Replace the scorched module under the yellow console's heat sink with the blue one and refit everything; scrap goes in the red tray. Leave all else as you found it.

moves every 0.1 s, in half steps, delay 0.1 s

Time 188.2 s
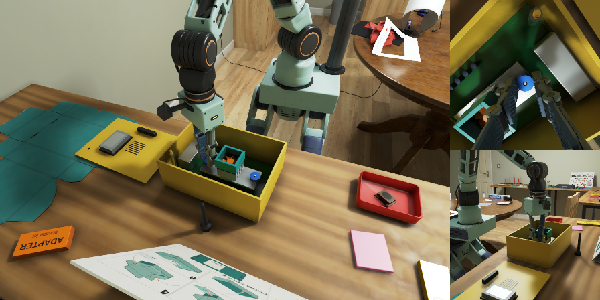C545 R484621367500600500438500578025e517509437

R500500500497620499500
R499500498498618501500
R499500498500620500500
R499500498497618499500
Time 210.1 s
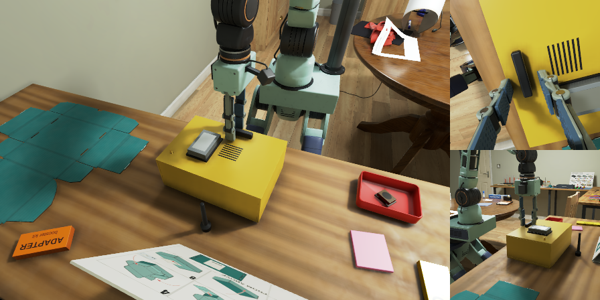C545 R503605377499600499456498410042e549498444

R496444489501472502500
R489440469501446502500
R477458437501428502500
R467480406503418501500
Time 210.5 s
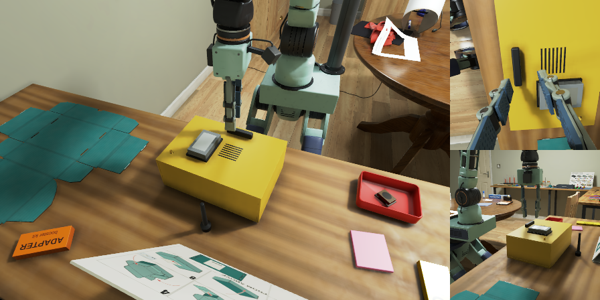C545 R501593372499600498483498402042e549497445

R464502389504422500500
R461514384502426499500
R460522387500430500500
R460526391500430500500
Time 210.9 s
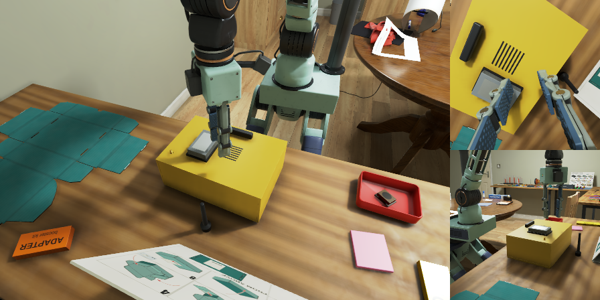C545 R493594349500600500539500408042e540505425

R465532395500428500500
R467536406498424501500
R477532432498428501500
R485524462498440501500
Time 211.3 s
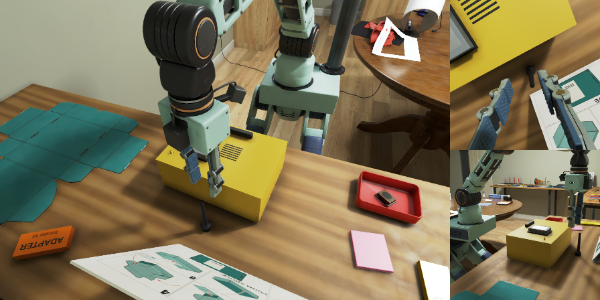C545 R486600329500600501578500437042e528522406

R494514482497464499500
R497504495498488501500
R500500500498498501500
hold
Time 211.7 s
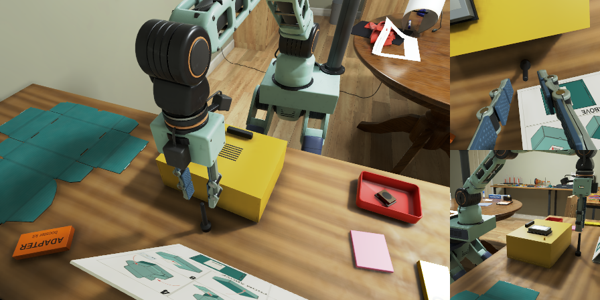C545 R484603324500600501593500462042e525527402

hold
R498520501
R497544499
R499574498
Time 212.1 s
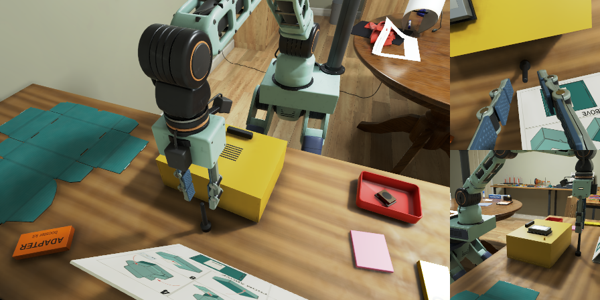C545 R484606324500600500593500462042e525527402

R499594498
R500590500
R500574500
R500548500
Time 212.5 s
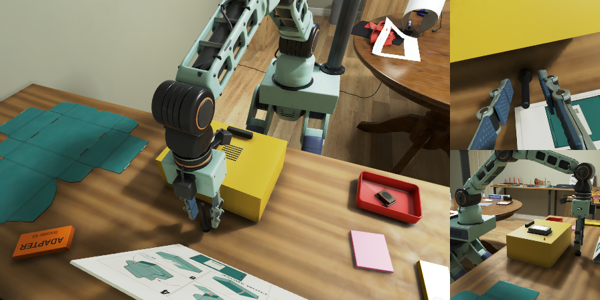C545 R484625324500600501592500462042e523530400

R500532500
R500514500
hold
hold
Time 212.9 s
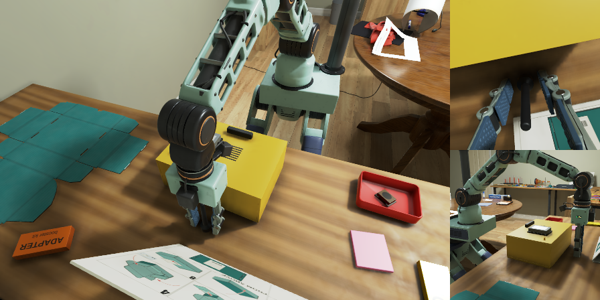C545 R484631324500600500592500462042e523532398

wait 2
R500500500500500500460
R500500500500500500460
R500500500500500500460
R500500500500500500464
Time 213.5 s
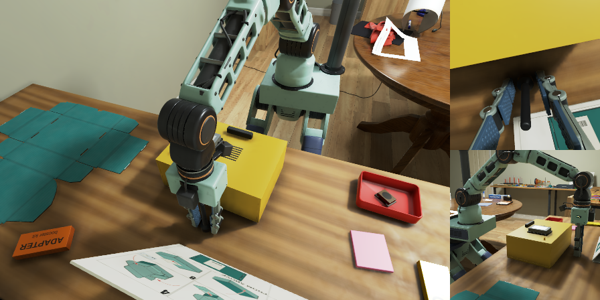C545 R484630324500600500592500462030e523532398

hold
hold
hold
hold
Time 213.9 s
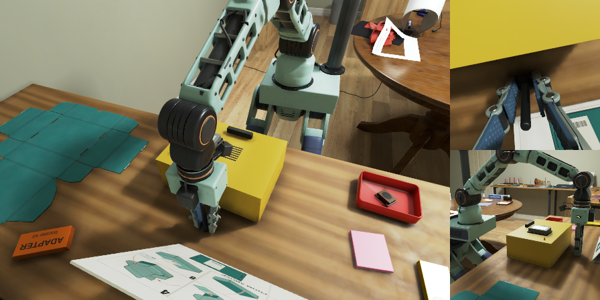C545 R484630324500600500592500462024e523532398

R500488500
R500466500
R498436504500478500500
R494410510500440500500
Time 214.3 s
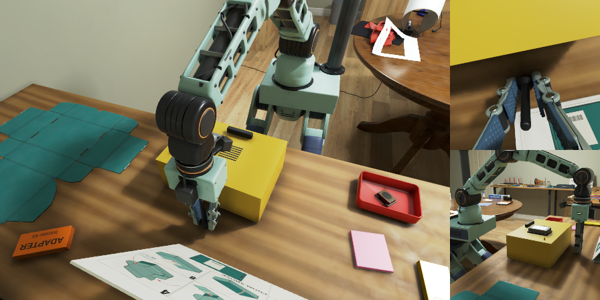C545 R484625324500600500593500464024e523531399

R487398521500408500500
R479404535500392500500
R471420549501386502500
R466436561501386502500
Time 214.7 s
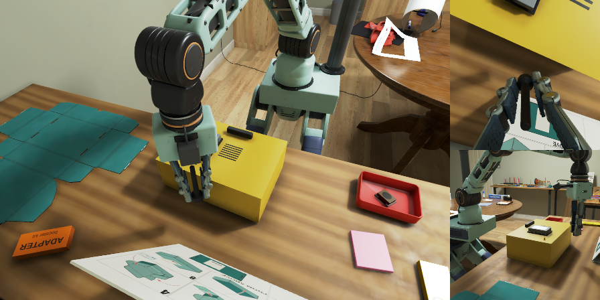C545 R481605330500600499595500532024e521524407

R461452569503384501500
R456468572502384499500
R457480573502382499500
R459490570501386502500
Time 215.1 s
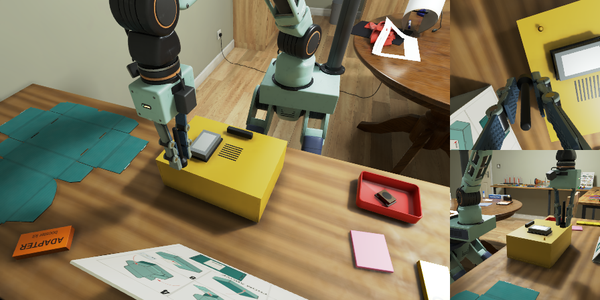C545 R473596343500600500546500589024e517517419

R464498562501386502500
R469506555501384502500
R475512540501394502500
R487514521502418499500
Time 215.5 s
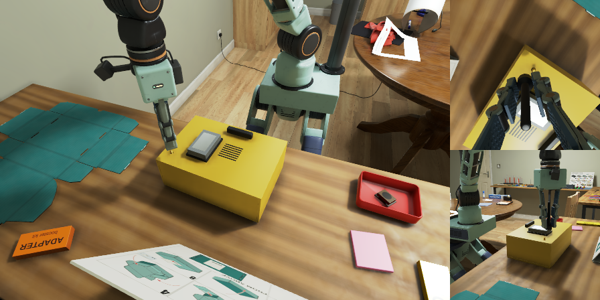C545 R464595358500600500454500589024e513514431

R493516511502432499500e478508517
R495518507500450500500e472510523
R498522504500474500500e478510517
R500520500
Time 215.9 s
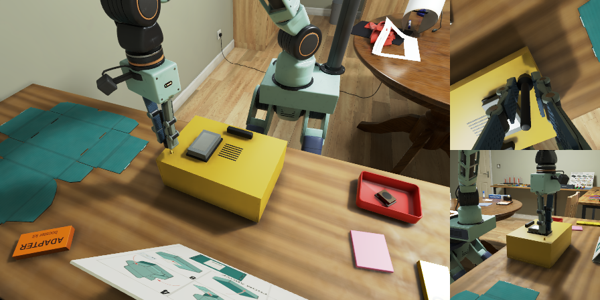C545 R463599361500600500420500560024e508515435

R502512499
hold
R500498500498500501500
hold
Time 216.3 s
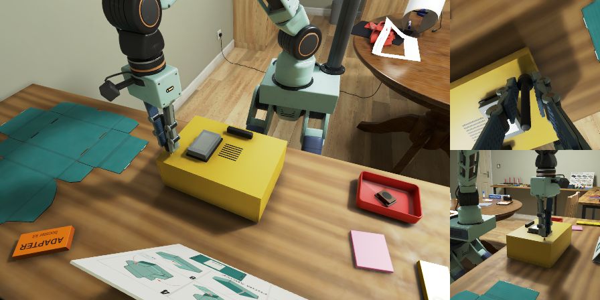C545 R463601361500600500419500559024e507516435

R500500500
R500504500
R500506500
R500508500
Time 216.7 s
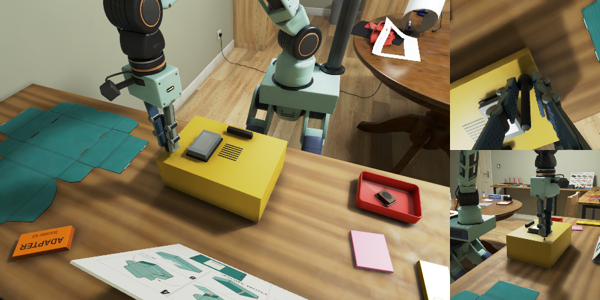C545 R463601361500600500419500559024e507516436

R500510500
R500510500
hold
hold
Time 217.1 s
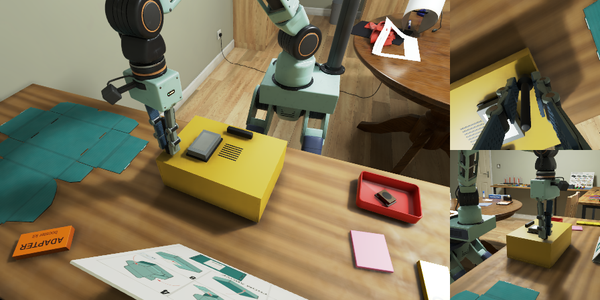C545 R463603361500600500419500559024e507516436

hold
R500504500
R500508500500508500500
R498506501500550500500
R498502501500594500500
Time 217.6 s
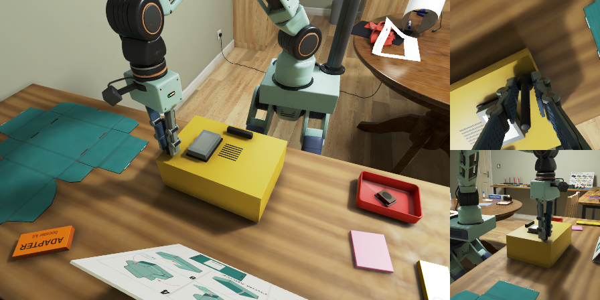C545 R463604361500600500421500561024e506516435

R498502501500616500500
R500502500499618498500
R500502500499620498500
R500502500499620498500
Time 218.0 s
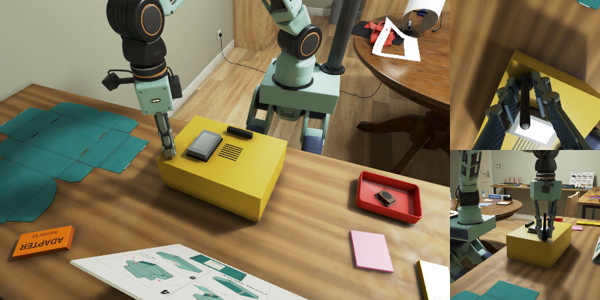C545 R463604361500600500487500599024e511515432

R500502500499618498500
R500502500499618498500
R500502500498620501500
R500502500500618500500
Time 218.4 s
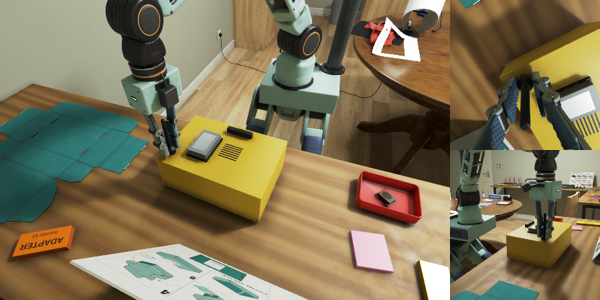C545 R463604361501600500570499572024e515514429

R499502498500618500500
R499504498500620500500
R499504498500620500500
R499504498500618500500
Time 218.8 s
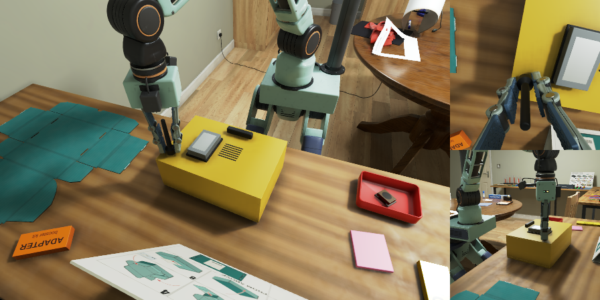C545 R463604361500600500600500490024e519513426

R499504498498622501500
R499504498498618501500
R499504498499618498500
R499504498499618498500
